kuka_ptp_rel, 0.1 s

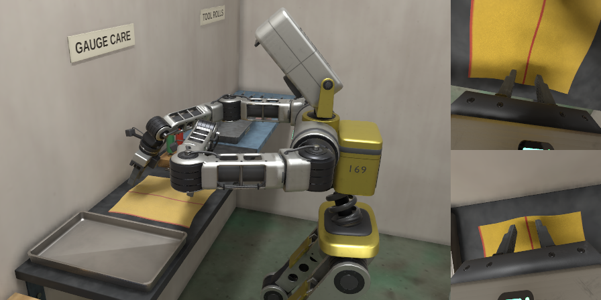R joints 88 7 -91 62 -115 74 -119, 622 -15 916, 45 -2 -89, -4 -100 0, 39. L joints 90 20 -91 107 -102 87 -99, 412 11 913, 20 -2 -98, -12 -99 0, 39. Torso joints 369. Base. Camera 72 1161 1553, 19 -90 -39, -98 -21 1

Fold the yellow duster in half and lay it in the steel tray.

R: PTP_REL {A1 -1.05, A2 -0.37, A3 -0.55, A4 -0.99, A5 -0.55, A6 -1.22, A7 -0.08}
L: PTP_REL {A1 -1.09, A2 0.06, A3 -0.99, A4 -0.17, A5 -1.36, A6 -1.02, A7 0.04}
